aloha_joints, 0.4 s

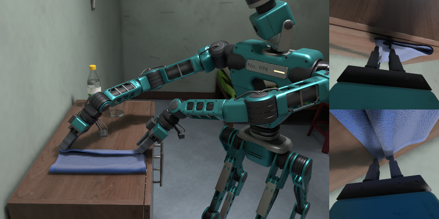R joints 53 46 -50 64 36 -58 73, 646 -473 34, 57 -31 -76, 74 60 31, 30. L joints 81 -19 -107 67 -131 48 -116, 456 -268 37, 48 -45 -75, 69 73 0, 30. Torso joints 161. Camera 1084 447 619, -66 -63 -41, -70 72 3
[1.406, -0.336, -1.871, 1.167, -2.286, 0.846, -2.024, 0.32, 0.927, 0.809, -0.866, 1.110, 0.623, -1.012, 1.281, 0.32, 0.161]

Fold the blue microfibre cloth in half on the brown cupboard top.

[1.532, -0.325, -1.774, 1.295, -2.158, 0.991, -2.035, 0.32, 0.965, 0.935, -0.830, 1.302, 0.727, -1.202, 1.222, 0.32, 0.161]
